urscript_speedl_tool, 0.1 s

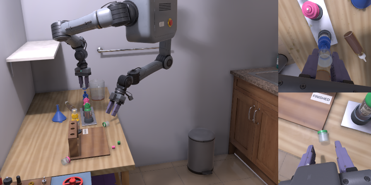R -190 643 1580, -42 83 -37, -66 0 75, 46. L -382 536 1808, 1 100 0, -95 1 31, 29. Base. Camera 717, -1 31 95, 100 3 0

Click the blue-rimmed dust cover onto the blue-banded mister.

speedl(in_tool([0.000, 0.000, 0.000, 0.00, 0.00, 0.00]), a=5) # right
rq_move(130) # right
speedl(in_tool([0.000, 0.000, 0.000, 0.00, 0.00, 0.00]), a=5) # left
rq_move(255) # left
set_base([0.000, 0.000, 0.00])
